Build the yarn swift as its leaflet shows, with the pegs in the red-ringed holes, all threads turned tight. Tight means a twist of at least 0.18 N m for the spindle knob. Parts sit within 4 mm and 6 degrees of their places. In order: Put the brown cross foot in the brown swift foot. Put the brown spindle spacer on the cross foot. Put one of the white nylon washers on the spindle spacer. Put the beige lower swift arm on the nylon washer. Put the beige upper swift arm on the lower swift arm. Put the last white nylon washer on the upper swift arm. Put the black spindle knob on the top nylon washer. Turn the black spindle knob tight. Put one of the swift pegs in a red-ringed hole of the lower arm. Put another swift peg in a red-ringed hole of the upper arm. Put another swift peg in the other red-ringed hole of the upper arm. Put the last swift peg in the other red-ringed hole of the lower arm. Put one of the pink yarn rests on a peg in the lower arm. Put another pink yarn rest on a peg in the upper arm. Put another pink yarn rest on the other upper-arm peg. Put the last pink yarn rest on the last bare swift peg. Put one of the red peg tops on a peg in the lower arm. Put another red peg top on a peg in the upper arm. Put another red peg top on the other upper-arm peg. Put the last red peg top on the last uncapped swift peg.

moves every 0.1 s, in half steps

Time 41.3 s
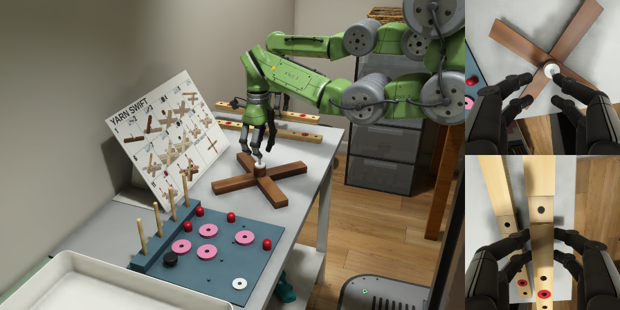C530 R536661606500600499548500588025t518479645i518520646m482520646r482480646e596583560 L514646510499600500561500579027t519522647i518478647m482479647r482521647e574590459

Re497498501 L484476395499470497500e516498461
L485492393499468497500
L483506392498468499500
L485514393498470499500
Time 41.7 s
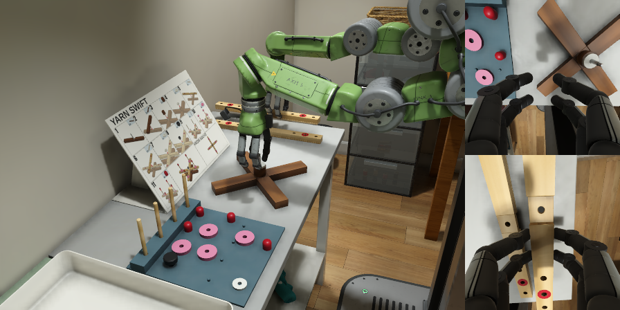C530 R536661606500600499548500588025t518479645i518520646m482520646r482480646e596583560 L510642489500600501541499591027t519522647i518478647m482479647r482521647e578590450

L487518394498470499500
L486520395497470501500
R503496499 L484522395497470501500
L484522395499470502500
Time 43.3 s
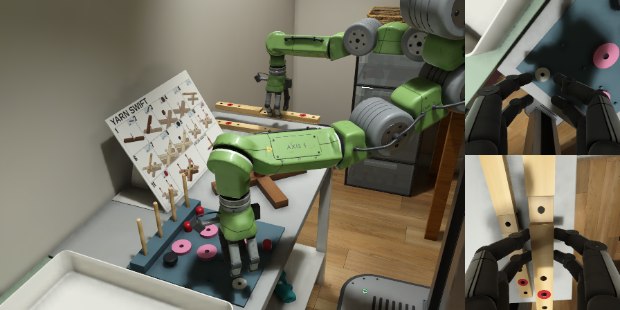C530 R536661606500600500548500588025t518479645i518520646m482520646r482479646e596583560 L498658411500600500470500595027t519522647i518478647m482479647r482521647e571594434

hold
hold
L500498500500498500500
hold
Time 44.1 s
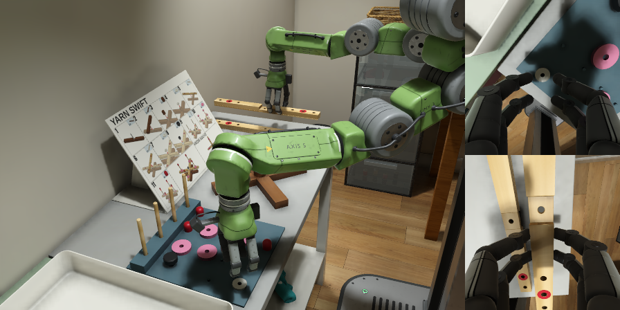C530 R536655606500600500544500590025t519479645i518520646m482520646r482479646e597582559 L497658411500600500469500595027t519522647i518478647m482479647r482521647e571595434

R506428496500466500500 L503498499
R506430496500462500500
R505432493500462500500
R507432492498462499500e501488498 Le498498499
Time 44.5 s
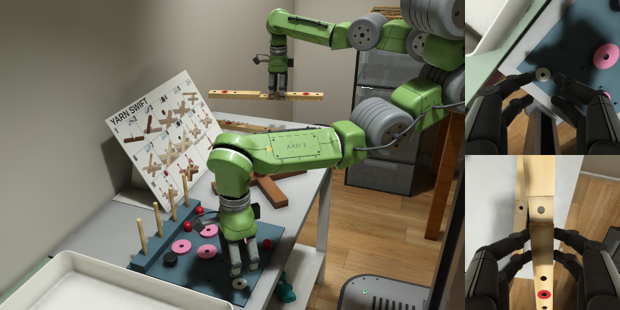C530 R537641605500600501520499598025t519479645i518520646m482520646r482479646e599578558 L498658411500600500469500595027t519522647i518478647m482479647r482521647e571594434

R508434488498462499500e503492497
R512436485500462500500e506494494
R516438478500462500500
R521442471498462499500
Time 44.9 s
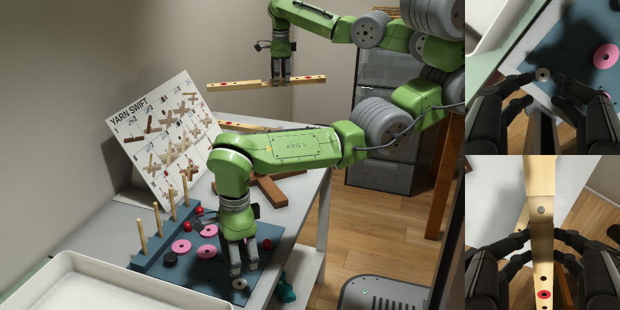C530 R539627602500600501491499600025t519479645i518520646m482520646r482479646e600576556 L498658411500600500469500595027t519522647i518478647m482479647r482521647e571594434

R525448464498460499500
R530460457498460499500
R532478450500462500500
R536494447500462500500t500530485
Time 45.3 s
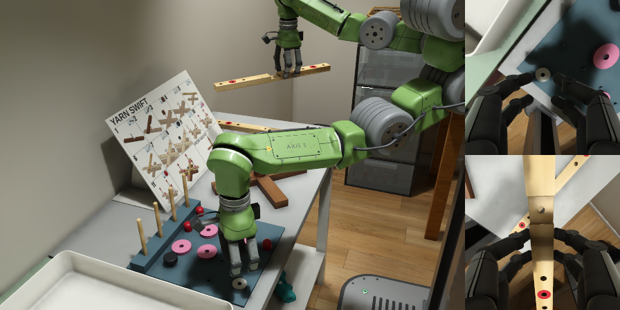C530 R543619594500600501467499594025t519479645i518520646m482520646r482479646e606578551 L498657411500600500469500595027t519522647i518478647m482479647r482521647e571594434

R534508444498462499500
R533516442498462499500
R528520440498462499500
R517522438499460497500
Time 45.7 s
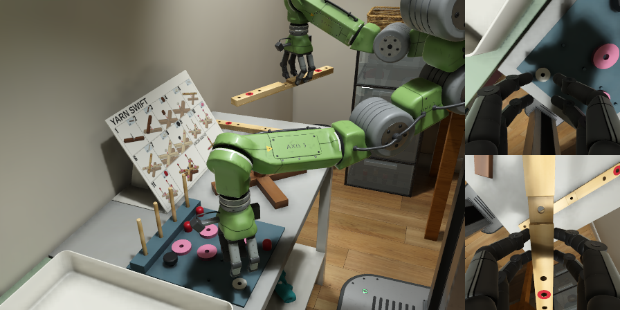C530 R550621581499600501439499579025t519479646i518520646m482520646r482479646e614584543 L498658411500600500469500595027t519522647i518478647m482479647r482521647e571594434

R505524438499460497500
R493524440498462499500
R482524443498462499500
R472522448498462499500
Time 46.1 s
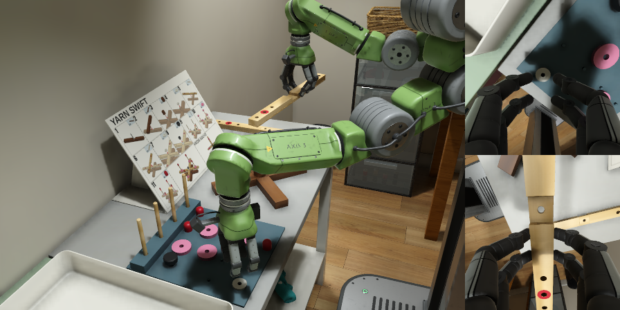C530 R550626570500600501421499561025t519479646i518520646m482520646r482479646e616588539 L498658411500600500469500595027t519522647i518478647m482479647r482521647e571594434

R461520454497462501500
R455518459497462501500
R452516462497462501500
R451516464499462502500e464498500
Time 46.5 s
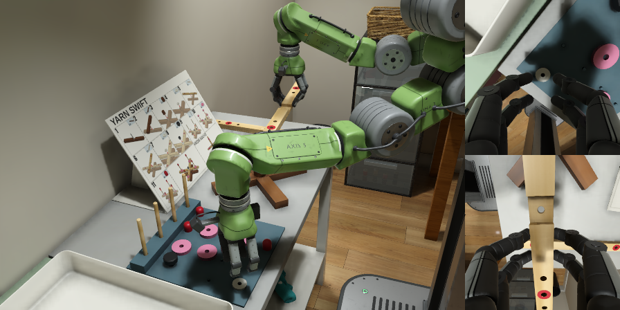C530 R541630560501600501407500536025t519479646i518520646m482520646r482479646e610591539 L498658411500600500469500595027t519522647i518478647m482479647r482521647e571594434

R452516462499462502500e465494496
R455518459499462502500
R458518458499462502500
R461518454499462502500
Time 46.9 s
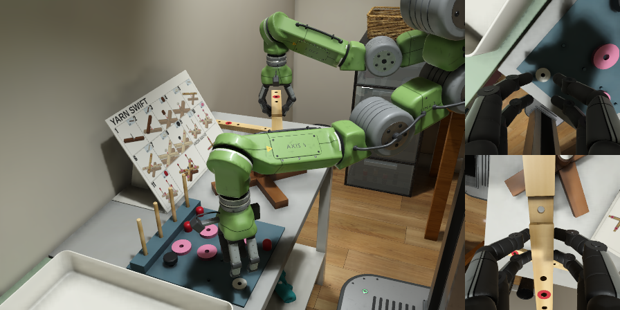C530 R529635550500600501400500505025t519479646i518520646m482520646r482479646e603592538 L498658411500600500469500595027t519522647i518478647m482479647r482521647e571594434

R466520452497462501500
R469520449497462501500
R472520446499464502500
R476522441499466502500
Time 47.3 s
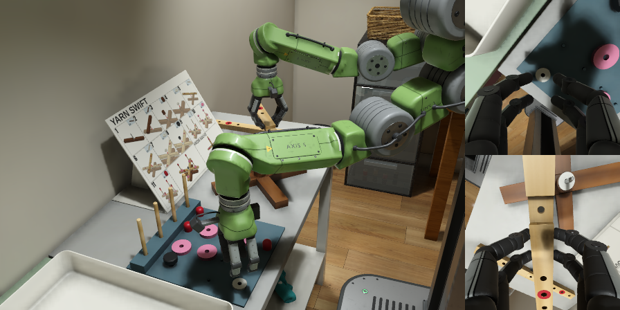C530 R521640539500600500403500477025t519479646i518520646m482520646r482479646e597594535 L497658411500600500469500595027t519522647i518478647m482479647r482521647e571594434

R483520447500476500500
R489514458499486502500
R494508475
hold
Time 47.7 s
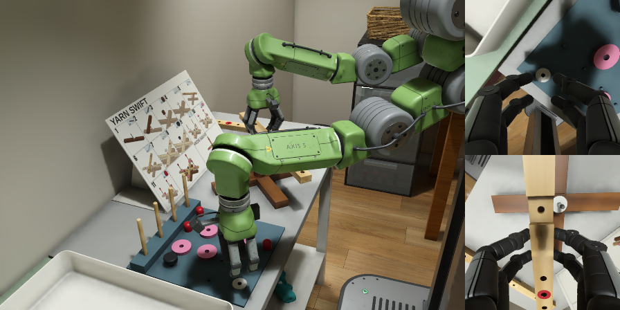C530 R518644530500600501406500465025t519479646i518520646m482520646r482479646e594595532 L497658411500600500469500595027t519522647i518478647m482479647r482521647e571594434

R503498499
R504498501498500499500
hold
hold
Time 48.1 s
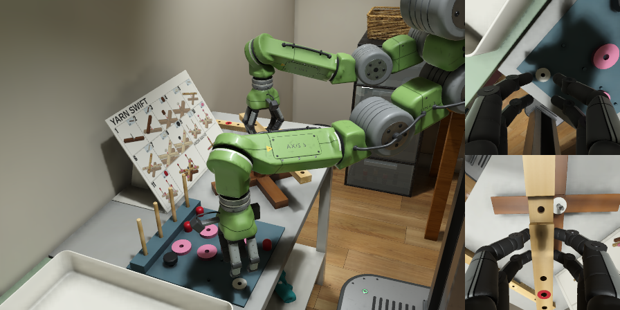C530 R518644530500600500406500465025t519479646i518520646m482520646r482479646e594595532 L498658411500600500469500595027t519522647i518478647m482479647r482521647e571594434

R490500499
R477504494498502499500
R467508492496502501500
R467512492
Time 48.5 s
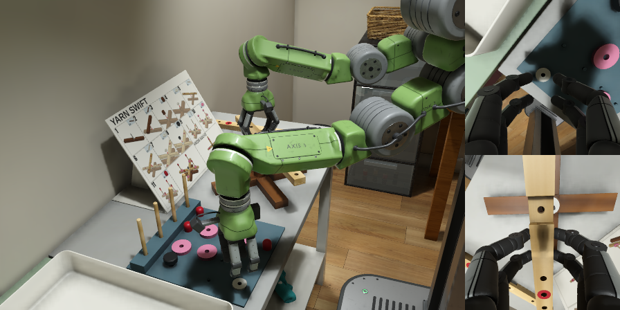C530 R514645528500600499406500466025t519479646i518520646m482520646r482479646e590594532 L498658411500600500469500595027t519522647i518478647m482479647r482521647e571594434

R478516496497500501500
R492520497
R500520500
R502516501
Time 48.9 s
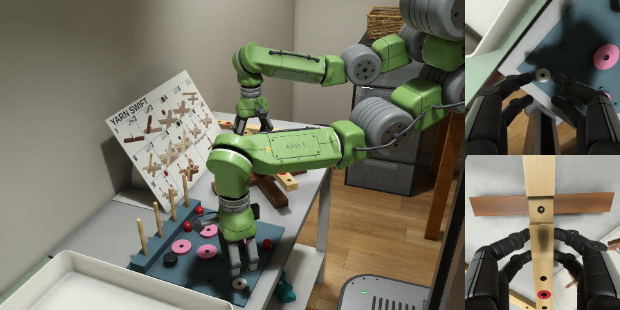C530 R510649528500600498406500466025t519479646i518520646m482520646r482479646e587595532 L497658411500600500469500595027t519522647i518478647m482479647r482521647e571594434

R503510503
R503504503
R501500503
R500498500
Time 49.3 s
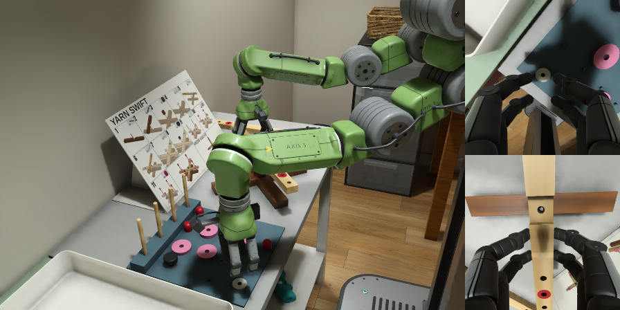C530 R510651528500600498406499466025t519479646i518520646m482520646r482479646e587595532 L497658411500600500469500595027t519522647i518478647m482479647r482521647e571594434

R501498498
R503500497
R505500498
R506500500
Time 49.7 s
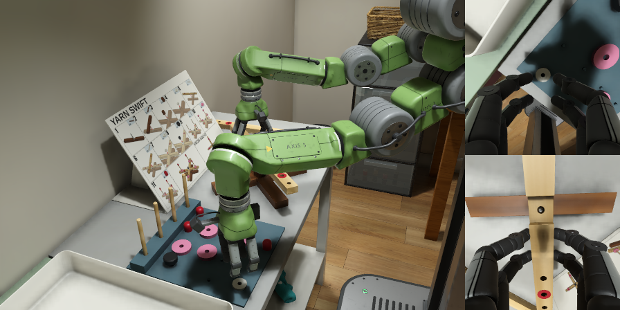C530 R510651527500600498406499466025t519479646i518520646m482520646r482479646e587595532 L497658411500600500469500595027t519522647i518478647m482479647r482521647e571594434

R506500502
R505500504
R503508503
R501518503t500529486i500457472r500544472
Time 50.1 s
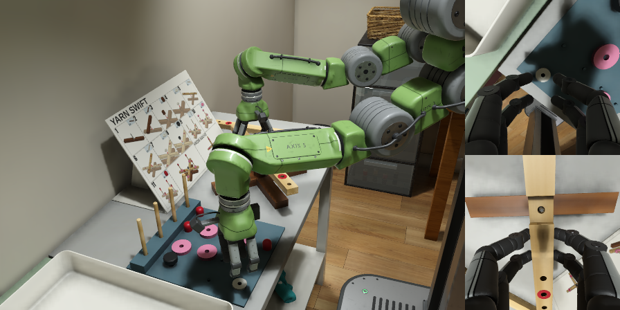C530 R510652528500600498406499466025t519479646i518520646m482520646r482479646e588596532 L497658411500600500469500595027t519522647i518478647m482479647r482521647e571594434

R500526500
R502526501
R502516501
hold
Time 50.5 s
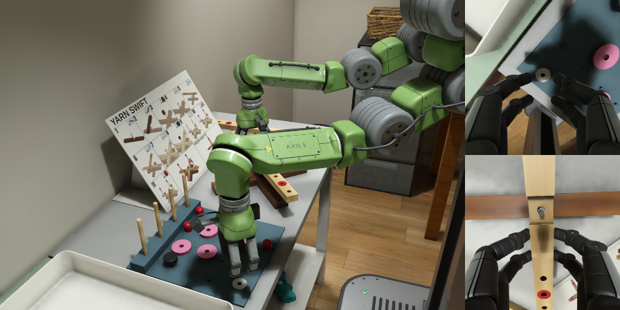C530 R510658528500600498406499466025t519479646i518520646m482520646r482479646e587597532 L497658411500600500469500595027t519522647i518478647m482479647r482521647e571594434

hold
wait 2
R504498501
R505500504
hold
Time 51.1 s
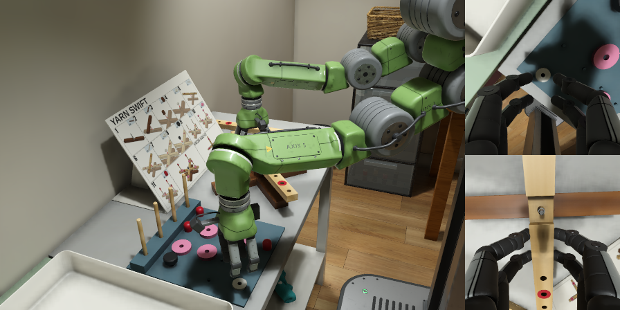C530 R510658528500600498406499466025t519479646i518520646m482520646r482479646e588598532 L497658411500600500469500595027t519522647i518478647m482479647r482521647e571594434

hold
hold
Rt500516494i500476489m500476489r500525489
R502502501t500499500i500499500m500499500r500501500
R502500501i500501500m500501500r500499500
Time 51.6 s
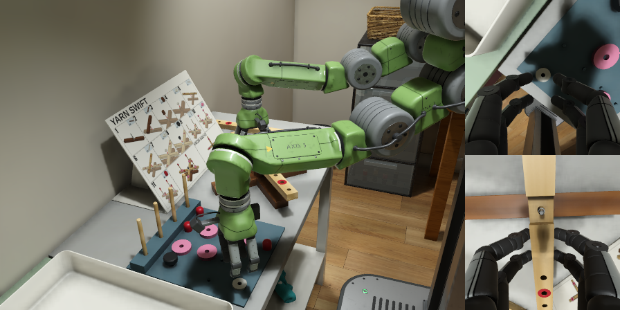C530 R510658528500600498406499466028t519478646i518522646m482522646r482478647e587598532 L498658411500600500469500595027t519522647i518478647m482479647r482521647e571594434

Rt500498500i500501500r500499500
R504498501t500499500i500501500m500501500r500499500
R504494501t500498500i500501500m500501500r500498500
R502478501t500494500i500507500m500507500r500493500
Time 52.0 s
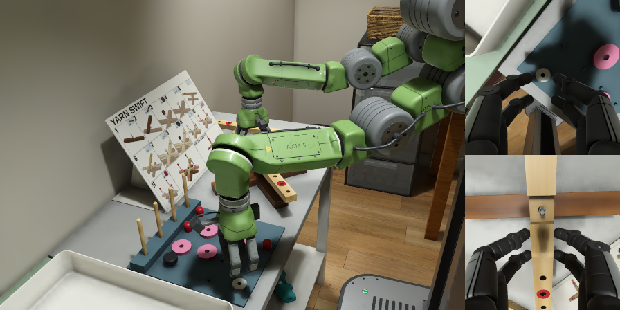C530 R510658528500600498406499466031t519476646i518524646m482523646r482476647e588597532 L497658411500600500469500595027t519522647i518478647m482479647r482521647e571594434

R502464505i500508500m500507500r500492500e495494502
R502456530500492500500t500496501i500506500r500495500e496492511
R505460559500484500500i500502500m500502500e496490522
R504470584500476500500e498492531
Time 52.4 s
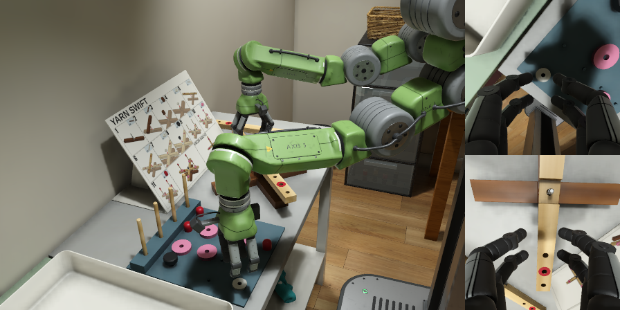C530 R510649536500600498409499459044t519470647i518530646m482530646r482470647e587596534 L498658411500600500469500595027t519522647i518478647m482479647r482521647e571594434

R505484599500470500500e494500536 Le498498499
R505494606502466501500
R507498606502466501500
R505500606502466501500
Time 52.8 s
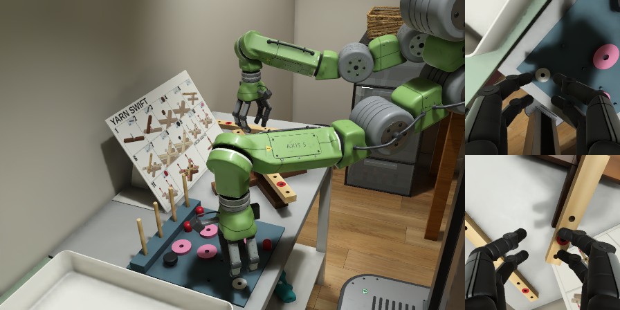C530 R511648559500600498422499438044t519470647i518530646m482530646r482470647e586596542 L497658411500600500469500595027t519522647i518478647m482479647r482521647e571594434

R505502606502466501500
R506504604502466501500
R508506604502466501500
R506508604502466501500
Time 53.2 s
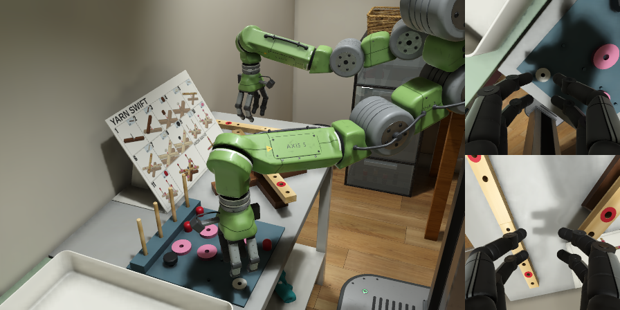C530 R512649581500600498440499420044t519470647i518530646m482530646r482470647e584595552 L498658411500600500469500595027t519522647i518478647m482479647r482521647e571594434

R507512602504468501500
R506518591504472501500
R506522574502476501500
R504522548502484501500
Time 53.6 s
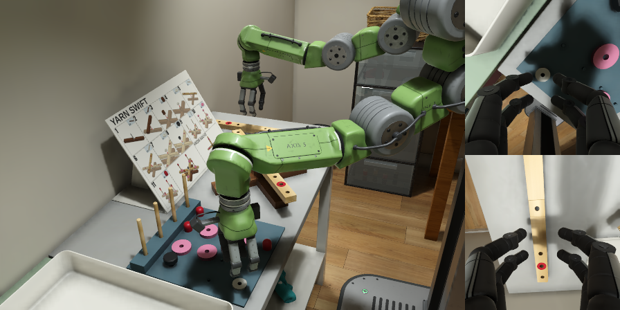C530 R513653599501600499457499410044t519470647i518530646m482530646r482470647e580593561 L498657411500600500469500595027t519522647i518478647m482479647r482521647e571594434

R502520524
R501512509
R502502501
hold
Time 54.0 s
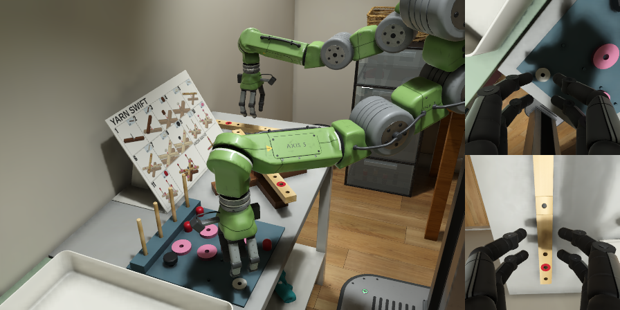C530 R513656601501600500458500409044t519470647i518530646m482530646r482470647e580593563 L498658411500600500469500595027t519522647i518478647m482479647r482521647e571594434

hold
hold
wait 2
R501498498
hold
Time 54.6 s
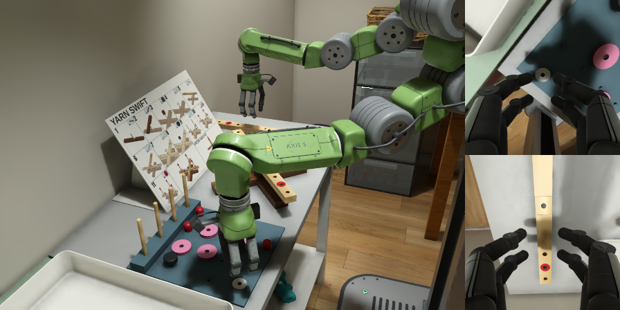C530 R513656601500600500458500409044t519470647i518530646m482530646r482470647e580593563 L498658411500600500469500595027t519522647i518478647m482479647r482521647e571594434

hold
hold
R503512499
R501528498
R501540498
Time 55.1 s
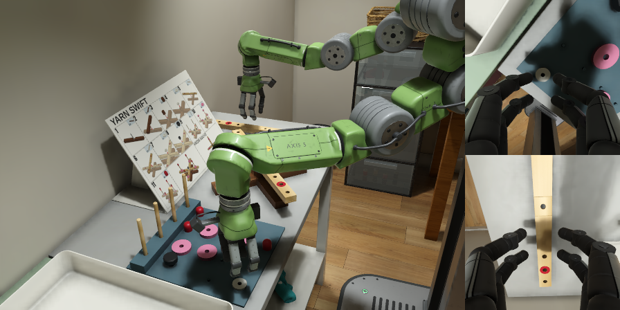C530 R513659601501600500458500409044t519470647i518530646m482530646r482470647e580594563 L498658411500600500469500595027t519522647i518478647m482479647r482521647e571594434

R499546497
R501548498
R503542499
R503534499
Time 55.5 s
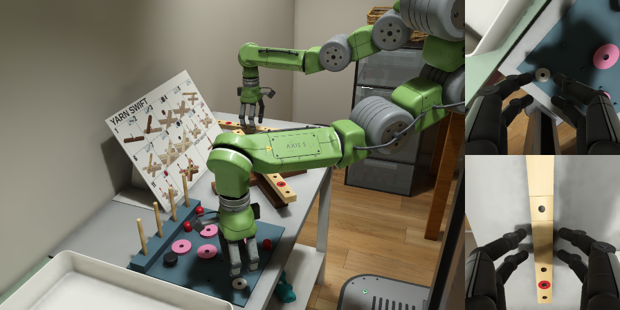C530 R512669600501600500458500409044t519470647i518530646m482530646r482470647e579595563 L497658411500600500469500595027t519522647i518478647m482479647r482521647e571594434

R503524499
R503512499
hold
hold
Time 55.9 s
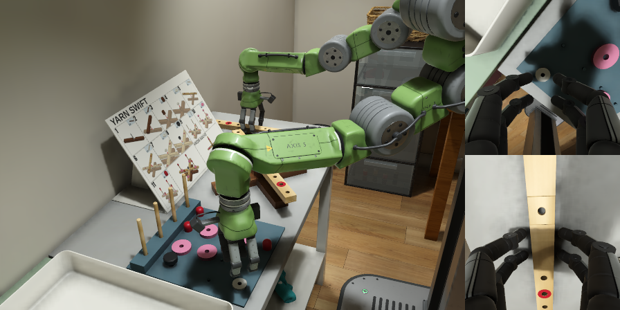C530 R512672600501600500458500409044t519470647i518530646m482530646r482470647e578595563 L498658411500600500469500595027t519522647i518478647m482479647r482521647e571594434

hold
Rt500506500i500495500m500495500r500506500
Rt500512500i500489500m500489500r500512500
Rt500513500i500488500m500488500r500512500
Rt500508500i500488500m500488500r500512500
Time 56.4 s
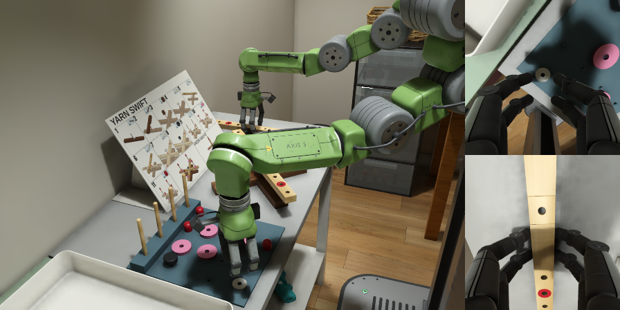C530 R512672600500600500458500409028t519479648i518523647m482523647r482478647e578595563 L498658411500600500469500595027t519522647i518478647m482479647r482521647e571594434

Rt500507497i500492497m500491497r500508497
Rt500520490i500473487m500473487r500526487
Rt500532482i500458475m500458474r500541474
Rt500534481i500455472m500455472r500544472
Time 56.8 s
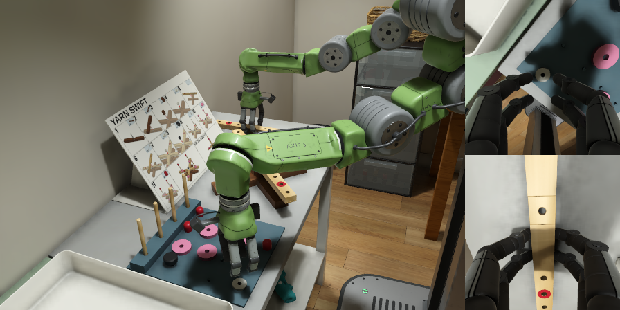C530 R512672600501600500458500409025t519480646i518522646m482522646r482480646e578595563 L498658411500600500469500595027t519522647i518478647m482479647r482521647e571594434

R502488501
R502470501t500532482
R508448490499498502500
R519432475500494500500
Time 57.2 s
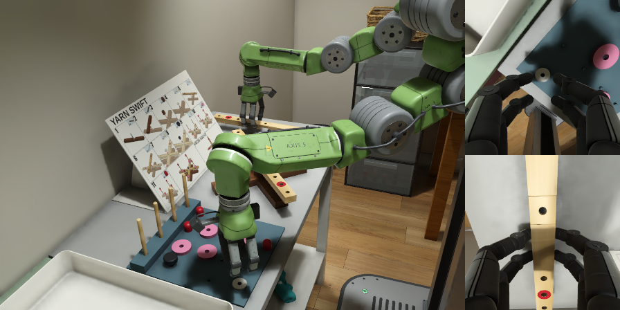C530 R513667600500600500458500409025t519481646i518522646m482522646r482481646e580596562 L497658411500600500469500595027t519522647i518478647m482479647r482521647e571594434

R535428455500486500500
R548434436500478500500
R557446423499474497500e552528455
R561454418499474497500e552526455
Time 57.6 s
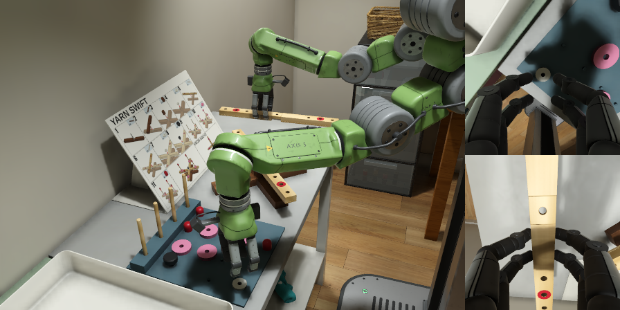C530 R522653588499600501471500404025t519481646i518522646m482522646r482481646e591601553 L498657411500600500469500595027t519522647i518478647m482479647r482521647e571594434

R552460412499474497500 Le498508499
R540464406499474497500
R516472400497472497500
R487480398497472497500
